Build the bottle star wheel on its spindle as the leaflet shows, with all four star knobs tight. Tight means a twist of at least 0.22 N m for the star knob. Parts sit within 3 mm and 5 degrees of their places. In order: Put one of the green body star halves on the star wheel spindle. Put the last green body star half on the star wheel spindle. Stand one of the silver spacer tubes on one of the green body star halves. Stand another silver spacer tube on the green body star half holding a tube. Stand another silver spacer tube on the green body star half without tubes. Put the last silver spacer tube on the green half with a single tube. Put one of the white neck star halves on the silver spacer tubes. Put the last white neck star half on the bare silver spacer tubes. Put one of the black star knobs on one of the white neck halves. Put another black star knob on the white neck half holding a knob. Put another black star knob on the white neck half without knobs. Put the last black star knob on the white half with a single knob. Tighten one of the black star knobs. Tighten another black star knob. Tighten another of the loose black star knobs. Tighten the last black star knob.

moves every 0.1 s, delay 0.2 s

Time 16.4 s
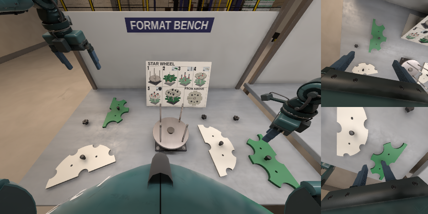C545 R604596307503600495582500557040e630538239 L414548359500599514600500500110e387499282 E500545

R522532486500519499500e499500488
R511524493500509499500e500496498
R504515498500503499500e501495502
hold
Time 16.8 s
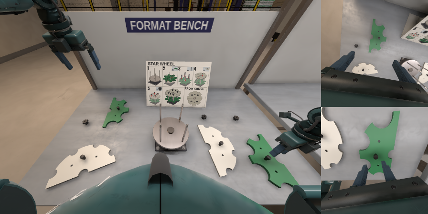C545 R617612298501600493598501520040e629542229 L414548359500599514600500500110e387499282 E500545

R500501500
hold
R500500500
hold
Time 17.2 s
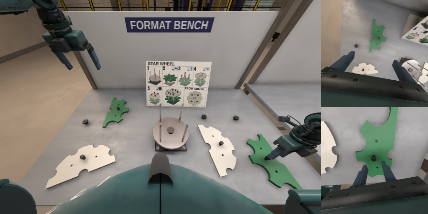C545 R618615298501600493598500518040e629541230 L414548359500599514600500500110e387499282 E500545

hold
R499507502
R499513504501500500500
R499518504
R500518503
R500517501
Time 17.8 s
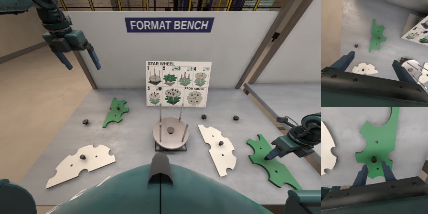C545 R618618298501600493598500518040e630540231 L414548359500599514600500500110e387499282 E500545

R500515501
R500509500
R500503500
hold
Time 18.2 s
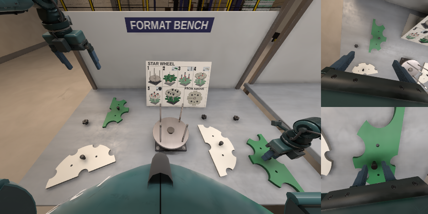C545 R618625299501600494598500518040e630539235 L414548359500599514600500500110e387499282 E500545

hold
R500500500500500500460
hold
hold
hold
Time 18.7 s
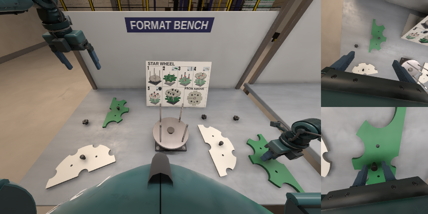C545 R618626299501600494598500518036e630539236 L414548359500599514600500500110e387499282 E500545

hold
hold
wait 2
R499488500
R497475501500499500500
